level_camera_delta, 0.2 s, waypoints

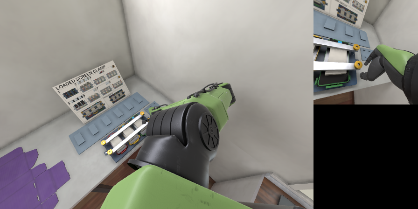R -27 701 412, 0 100 -1, -24 1 97, 17, tips 16 24 124, 15 69 125, 6 44 74, -10 40 66. Base. Head -68 53. Camera 769, 0 79 61, 100 0 0

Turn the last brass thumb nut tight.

R483500512502500502501t500501500i500500500m500500500r500500500 E501500
